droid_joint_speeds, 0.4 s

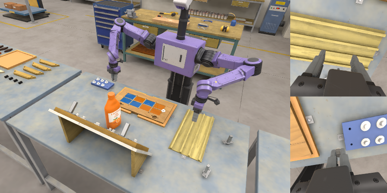R joints 155 68 12 122 -58 -80 52, 410 -349 74, 0 -1 -100, 14 -99 1, 11. L joints 140 72 35 116 -52 -93 -18, 440 350 109, 0 0 -100, -99 -14 0, 67. Torso joints 801. Base. Camera 1292 537 865, -66 -44 -61, -58 82 4

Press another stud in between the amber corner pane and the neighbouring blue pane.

[-0.45, -0.70, 0.54, 0.16, 0.09, 0.42, 0.52, 1.00, 0.01, 0.01, 0.00, 0.01, 0.00, -0.01, 0.01, 0.29, 0.000, 0.000, 0.000, 0.000]
